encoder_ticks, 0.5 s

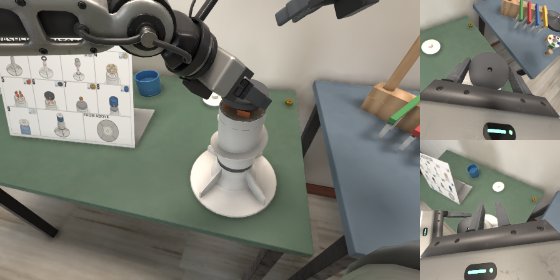R joints 116 84 -80 130 -95 76 39, 424 -297 367, 76 13 -64, 17 -98 0, 24. L joints 109 6 -98 97 -84 34 16, 387 -206 270, 14 -74 -66, -98 -18 0, 82. Torso joints 294. Base. Head -22 46. Camera 115 -30 468, 65 -26 -72, -37 -93 0
3370,3006,1134,3525,964,2908,2487,24,3288,2116,930,3156,1088,2432,2232,82,294,0,0,2048,1800,2570

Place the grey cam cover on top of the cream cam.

3369,3006,1134,3525,964,2907,2487,24,3272,2113,908,3161,1056,2410,2248,79,294,0,0,2048,1800,2570
